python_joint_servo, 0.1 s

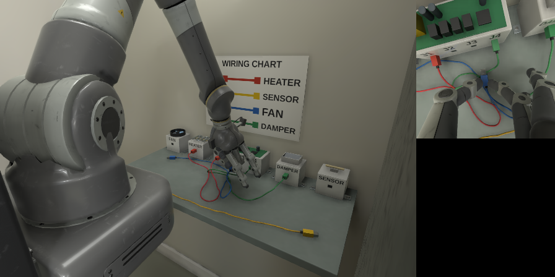R joints -20 38 -19 118 -139 -13 -94, 603 16 68, 29 -5 -96, -37 -93 -6, 9, tips 0 -18 175, 30 95 177, 0 14 177, -30 95 176. Torso joints 875. Base. Camera -107 -310 467, 81 48 -35, 50 -87 -2
arm.servo_j([-0.346, 0.657, -0.327, 2.068, -2.433, -0.222, -1.642])
arm.gripper.move(0.009)
arm.move_thumb(0.000, -0.018, 0.175)
arm.move_index(0.030, 0.095, 0.177)
arm.move_middle(0.000, 0.014, 0.177)
arm.move_ring(-0.030, 0.095, 0.176)
torso.move(0.875)
base.move(0.000, 0.000, 0.000)

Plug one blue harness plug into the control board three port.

arm.servo_j([-0.288, 0.655, -0.255, 2.074, -2.445, -0.185, -1.719])
arm.gripper.move(0.000)
arm.move_thumb(0.000, 0.008, 0.162)
arm.move_middle(0.000, -0.022, 0.157)
arm.move_ring(-0.030, 0.095, 0.177)
